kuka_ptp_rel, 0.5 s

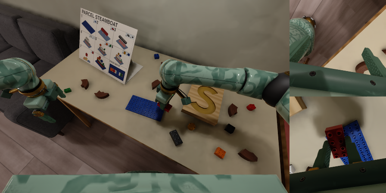R joints 74 28 -89 101 100 -103 54, 432 -94 75, -1 -1 -100, -79 61 0, 30. L joints 70 75 -81 115 103 -93 -20, 397 374 112, 1 1 -100, 100 1 1, 110. Torso joints 335. Base. Head 0 56. Camera 138 0 579, 56 0 -83, 0 -100 0

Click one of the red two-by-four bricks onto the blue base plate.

R: PTP_REL {A1 0.02, A2 -0.03, A3 -0.02, A4 0.02, A5 0.01, A6 -0.03, A7 0.07}
R: GRIP(0.0)
L: PTP_REL {A1 -0.02, A2 0.05, A3 0.00, A4 0.01, A5 -0.01, A6 0.06, A7 -0.06}
SET_base({forward 23.2, left -10.3, turn_left 13.39})
